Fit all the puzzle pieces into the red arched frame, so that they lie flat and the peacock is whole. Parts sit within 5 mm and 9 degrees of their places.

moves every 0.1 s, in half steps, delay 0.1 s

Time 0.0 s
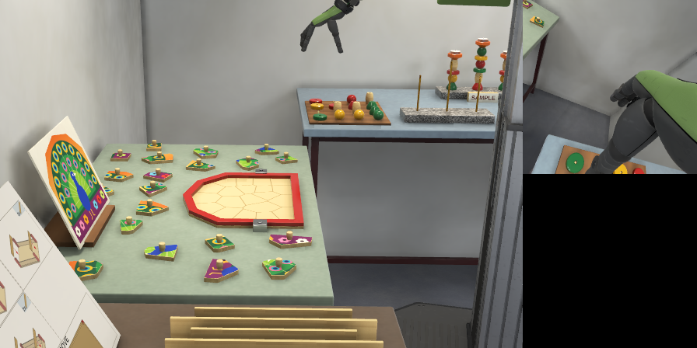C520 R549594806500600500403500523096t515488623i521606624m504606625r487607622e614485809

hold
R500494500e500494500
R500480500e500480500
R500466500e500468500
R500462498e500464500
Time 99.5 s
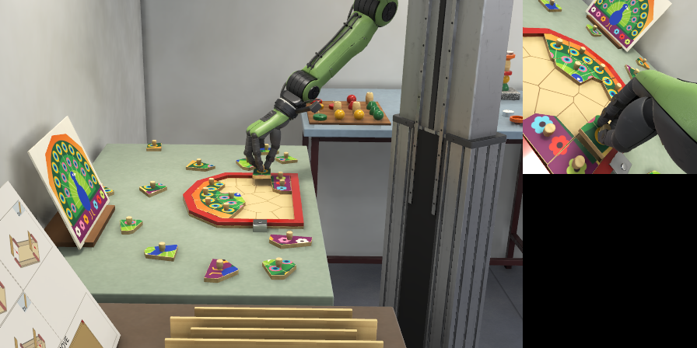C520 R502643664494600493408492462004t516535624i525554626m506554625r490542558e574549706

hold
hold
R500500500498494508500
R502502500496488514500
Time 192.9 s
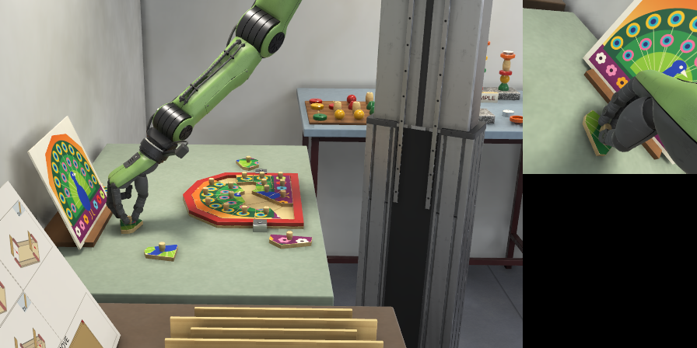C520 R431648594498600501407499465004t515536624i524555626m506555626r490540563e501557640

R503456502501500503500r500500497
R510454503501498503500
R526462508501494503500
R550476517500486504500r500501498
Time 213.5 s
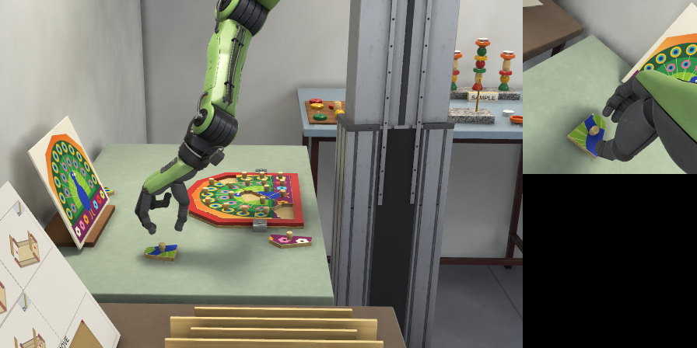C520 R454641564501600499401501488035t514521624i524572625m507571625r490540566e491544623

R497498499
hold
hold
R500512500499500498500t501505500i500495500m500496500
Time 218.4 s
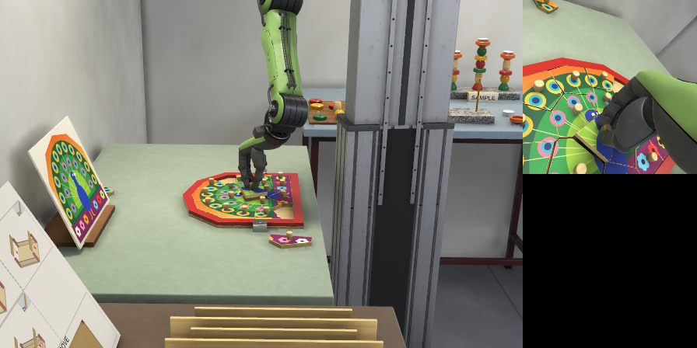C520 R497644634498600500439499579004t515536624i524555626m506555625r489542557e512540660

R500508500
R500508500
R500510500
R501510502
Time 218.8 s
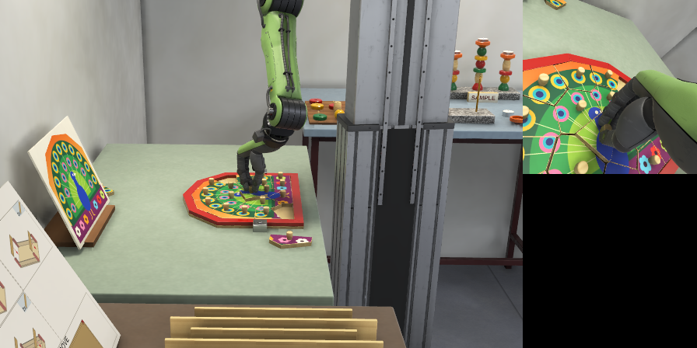C520 R496646634500600500436500577004t515536624i524555626m506555625r489542557e512541659

R503508501
R502504499500500500500
hold
hold
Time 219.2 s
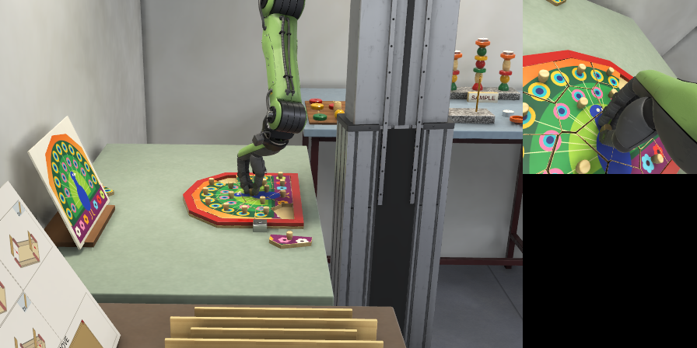C520 R497648634501600501436500577004t515536624i524555626m506555625r489542557e513542659

R500502500t500503499i499498499m500498499
Rt500501500i500499500m500499500
Rt500499500i500502500m500502500
R500498500t500497500i500503500m500503500
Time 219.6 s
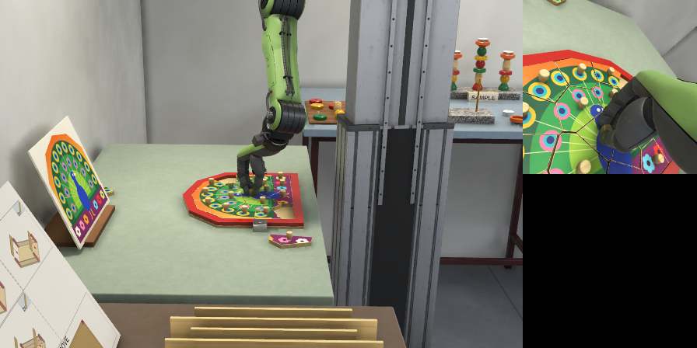C520 R497648634501600501436500577005t514535624i524555626m506555625r489542557e513542659

R500490500t500496500i500504500m500505500
R500480500500498500500t500492500i500510500m500509500r500499502
R502472495t500488500i500514500m500514500r500499505
R504468490500496500500t501491500m500511500r500498506
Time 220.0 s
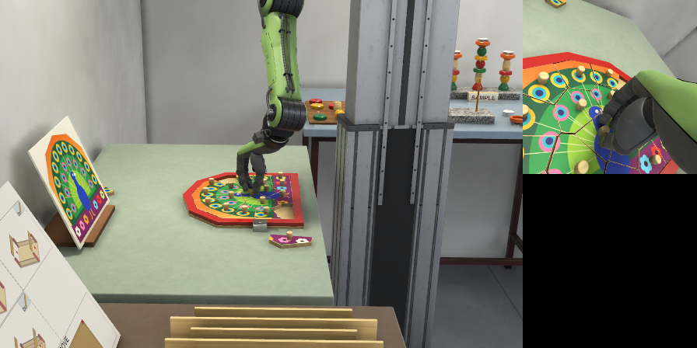C520 R497646634500600501436500577015t514531624i524560626m506561625r489542558e512541660

R510476468499494498500r500499505
R519486442500490494500r501499504
R530494414503484490500
R538498392504482488500
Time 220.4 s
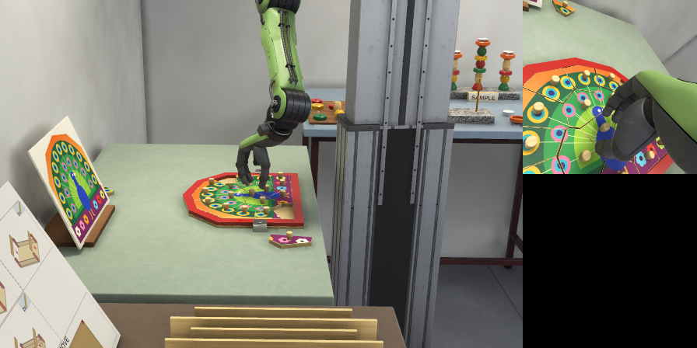C520 R499641627502600500432501573035t515522624i524572626m506572625r490540564e511540659

R541500379503482486500
R543502374502480484500
R542502377505480485500
R540500382505484485500
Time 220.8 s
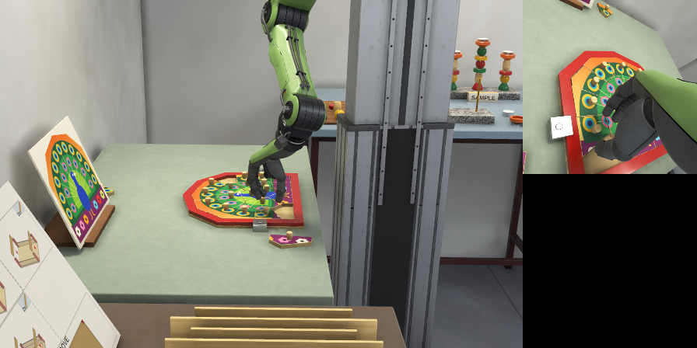C520 R508641602512599503423507563035t515522624i524572626m506572625r490540566e515552646

R533500398504486488500
R527500419504488490500
R518500449501492493500
R509500475
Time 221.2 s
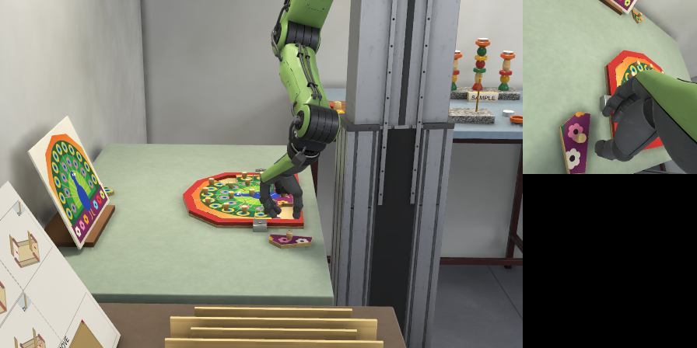C520 R515641581521597509417513555035t515522624i524572626m506572625r490540566e520560630

hold
R502500499500500500500
hold
hold
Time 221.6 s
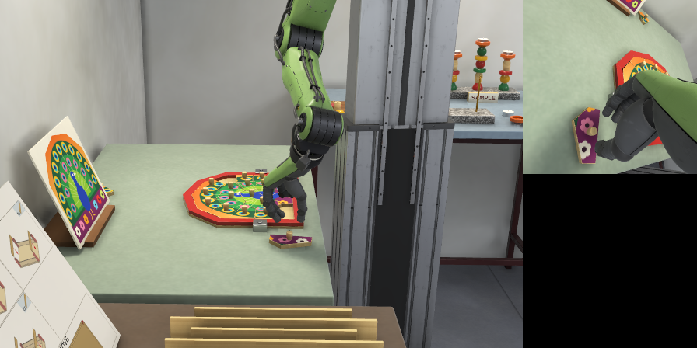C520 R517641577522597509417514554035t515522624i524572626m506572625r490540566e521561627

R500514500500500500500t500505500i500495500m500496500
R500526500499500498500i500494500m500495500
R499530498t500505500i500494500m500495500
R499528498501500497500t500504500i500494500m500495500
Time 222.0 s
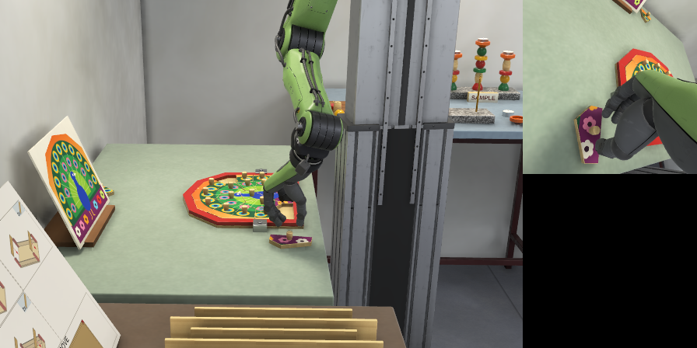C520 R517643577523597509417515554029t515525624i524568626m506569625r490540566e522562626

R500524500t500504500i500494500m500495500
R500518500t500504500i500494500m500495500
R500510500t500504500i500494500m500495500
R500504500t500504500i500494500m500495500
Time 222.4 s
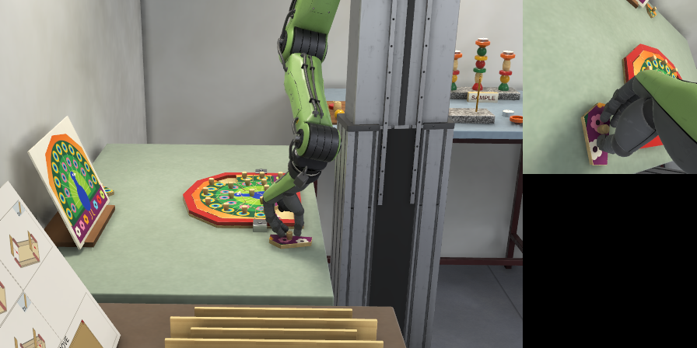C520 R517649577524596510417516554017t515530624i524561626m506563625r490540566e523563624

Rt500504500i500494500m500495500
Rt499504500i500493500m500495500
Rt499505500m500495500
Rt499500500i499498499m500495500
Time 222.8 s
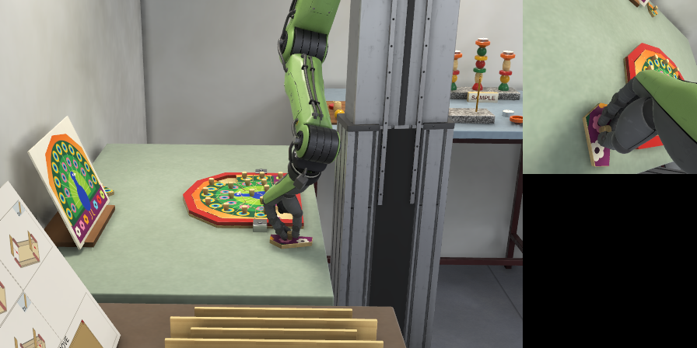C520 R517649577525596510417516554007t515534625i524555626m506557625r490540566e524563624

Rt501505499i499496499m500498499
Rt501509497i498495498m500497498r500500498
R502490499t501509497i499496498m500499498r500500497
R502478499t501507498i499497499
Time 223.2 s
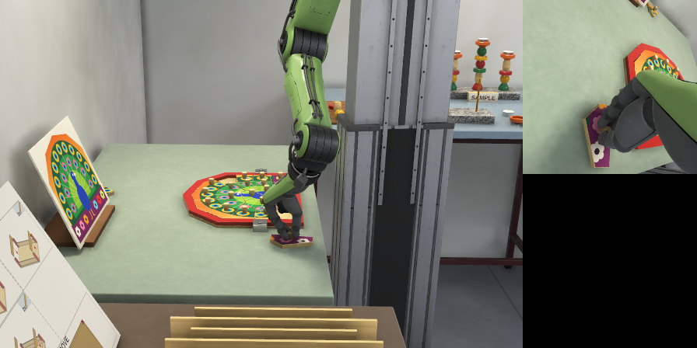C520 R516649577525596510417516554005t515534625i524552626m506555626r490540565e523563624

R500458500499500503500m500497498r500500497
R501442502500500504500t501505499i499496499
R500450500r500501498
R500470500501498502500t501506498r500501498
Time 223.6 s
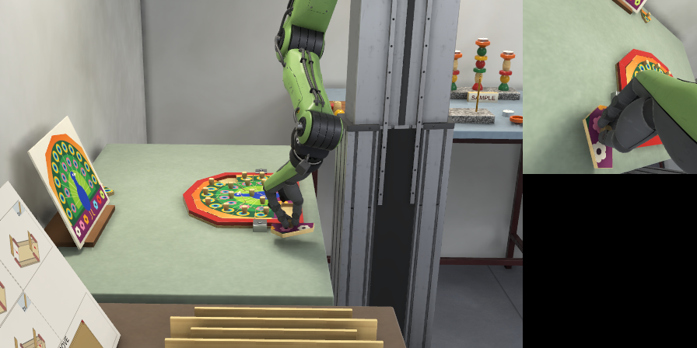C520 R517641577523597509417514554004t515535624i524552626m506556625r490540562e521561627

R502486499t501507498m500496498
Rr499501498
Rr499501498
hold
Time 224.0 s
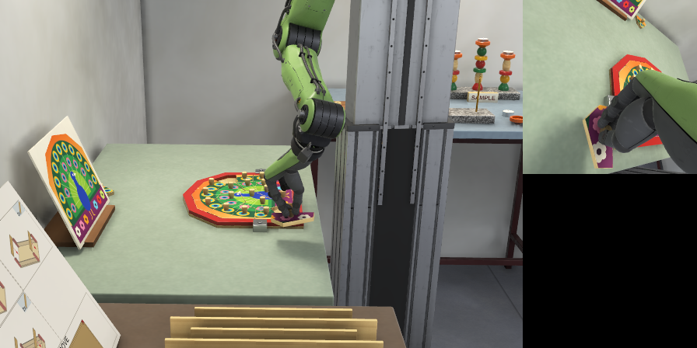C520 R517637577522597510416513553004t515535624i524552626m507556625r490541559e520561628

hold
B500500494
B500500484
B500500471
B500500459
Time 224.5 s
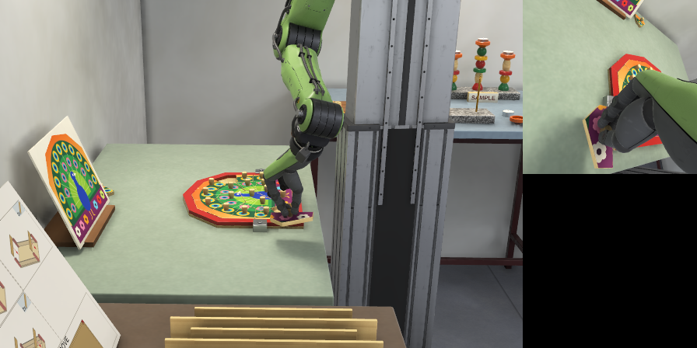C520 R516637578522597509417513555004t515535624i524552626m507556625r489542558e521561629

R499500503 B500500449
B500500440
B500500433
B500500428
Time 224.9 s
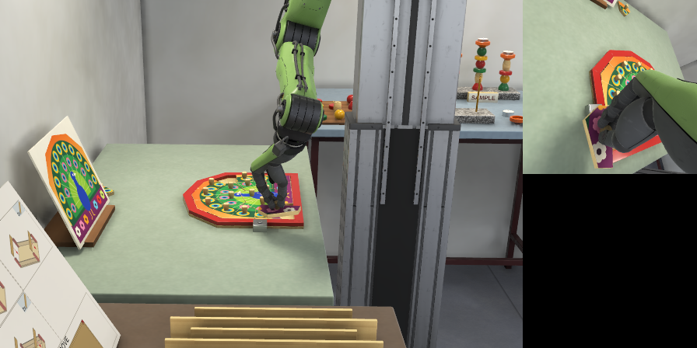C520 R509637590523597506426513566004t515535624i524552626m507556625r489542558e521561639

B500500424
R500500500500502500500 B500500422
B500500422
B500500424
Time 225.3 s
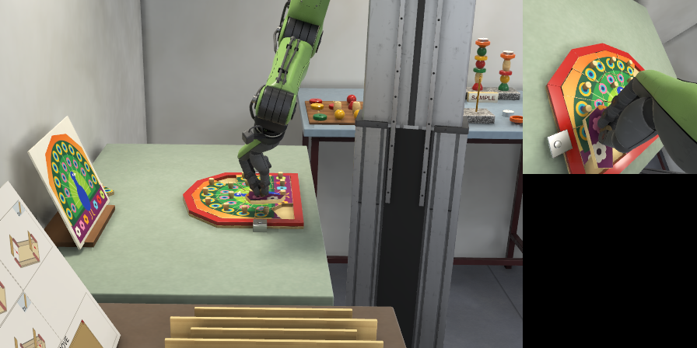C520 R501637608524597501443513581004t515535624i524552626m507556625r489542558e524561654

R500498500500500500500 B500500427
B500500433
B500500441
R500500500 B500500450
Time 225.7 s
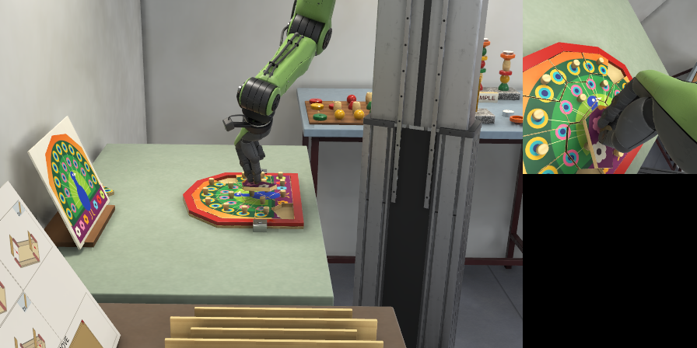C520 R498637627523597496462513592004t515535624i524552626m507556625r489542558e530561667

B500500460
B500500471
B500500483
R499500497
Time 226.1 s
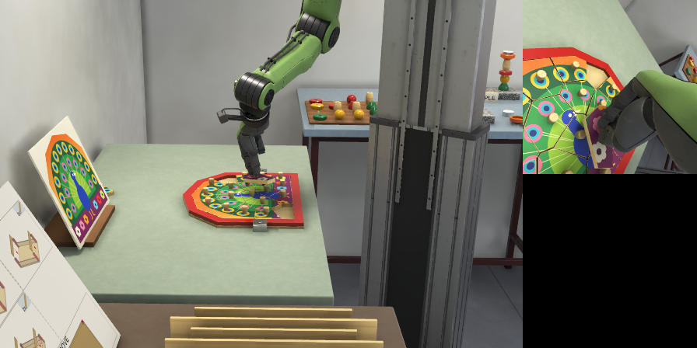C520 R498637638522597493474513596004t515535624i524552626m507556625r489542558e535561673

hold
hold
hold
hold
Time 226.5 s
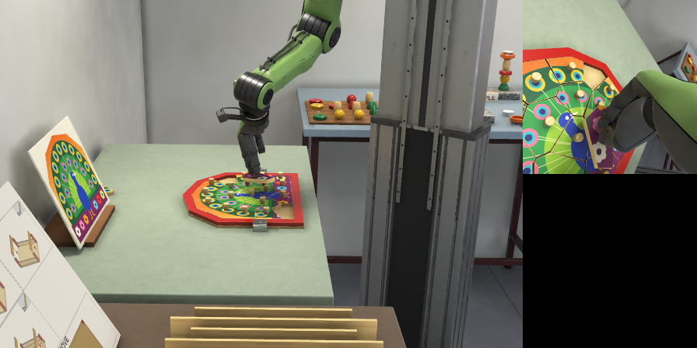C520 R498637639522597493475513596004t515535624i524552626m507556625r489542558e536561674

R504500495500504500500
R508500488499508502500
R520500472497520505500
R532498455497534507500
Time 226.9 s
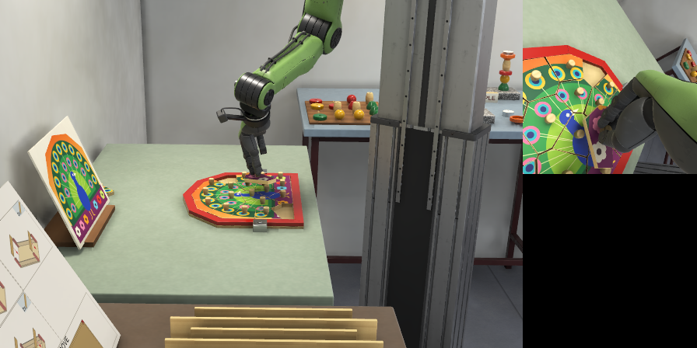C520 R499637637521597491480513597004t515535624i524552626m507556625r489542558e536561673

R545498437496548509500
R552500425498556510500
R553500423499558506500
R549502428502552505500
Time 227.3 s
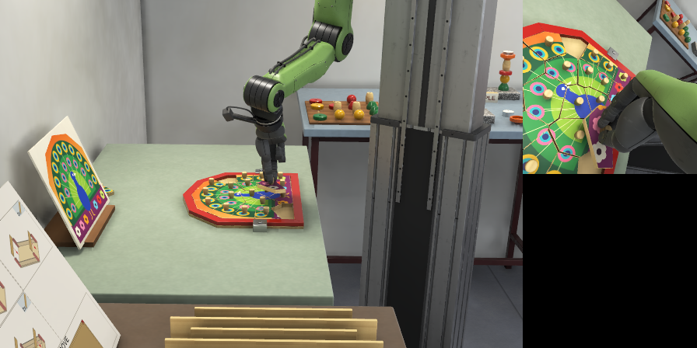C520 R508637623510598483515516598004t515535624i524552626m507556625r489542558e542564664

R537508444504538502500
R524516463507526499500
R514524480508514497500
R507526490507504494500
